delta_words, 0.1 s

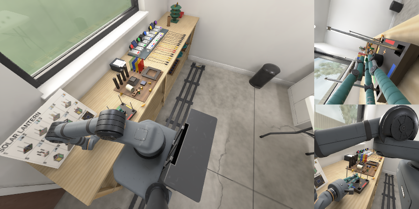R -284 769 423, 55 0 84, 72 51 -47, 15. Base. Camera 841, 0 85 53, 100 0 0

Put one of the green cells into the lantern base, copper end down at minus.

R down 2 open 13 B500500500
